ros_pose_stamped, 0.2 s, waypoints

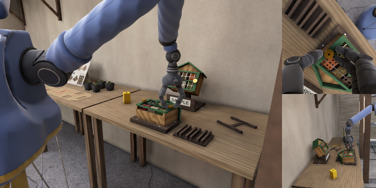R 333 -727 133, 0 0 -100, -15 99 0, 34, tips 0 -29 176, 15 28 178, -15 27 178. Base. Camera -648 -688 480, 95 12 -28, 13 -99 -1
pose: {position: {x: 0.3331, y: -0.7274, z: 0.1331}, orientation: {x: 0.077, y: -0.997, z: -0.002, w: 0.001}}
gripper: {position: 0.0338}
thumb: {thumb_x: 0.0000, thumb_y: -0.0289, thumb_z: 0.1764}
index: {index_x: 0.0152, index_y: 0.0277, index_z: 0.1779}
middle: {middle_x: -0.0152, middle_y: 0.0272, middle_z: 0.1780}
base: {forward: 0.0000, left: 0.0000, turn_left: 0.000}

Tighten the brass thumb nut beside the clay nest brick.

pose: {position: {x: 0.3333, y: -0.7276, z: 0.1327}, orientation: {x: 0.455, y: -0.890, z: 0.000, w: 0.001}}
gripper: {position: 0.0342}
thumb: {thumb_x: 0.0000, thumb_y: -0.0294, thumb_z: 0.1764}
index: {index_x: 0.0152, index_y: 0.0276, index_z: 0.1780}
middle: {middle_x: -0.0152, middle_y: 0.0273, middle_z: 0.1780}
base: {forward: -0.0001, left: 0.0000, turn_left: -0.001}
